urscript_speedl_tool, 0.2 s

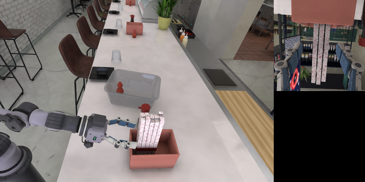R 18 449 306, 95 29 6, -7 4 100, 70. Camera 1670, 5 64 76, 100 -8 0

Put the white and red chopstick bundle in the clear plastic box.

speedl(in_tool([0.005, 0.005, 0.023, 0.01, 0.01, 0.12]), a=5)
rq_move(87)
